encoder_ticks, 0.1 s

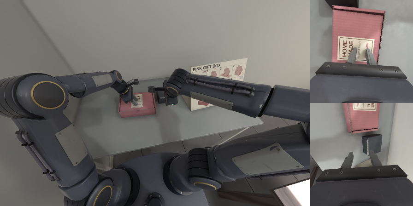R joints -64 -1 -34 119 -40 52 -40, 402 -142 196, 47 -1 -88, 88 -4 47, 50. L joints -24 36 -12 91 11 53 -85, 492 33 88, 1 -37 -93, -100 4 -3, 28. Torso joints 437. Base. Camera 45 -15 624, 61 -11 -79, -18 -98 0
1322,2040,1665,3399,1591,2644,1592,50,1770,2453,1911,3088,2172,2650,1082,28,437,0,0,2048

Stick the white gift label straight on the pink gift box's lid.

1324,2036,1666,3399,1588,2650,1590,50,1766,2452,1908,3083,2166,2657,1088,28,437,0,0,2048
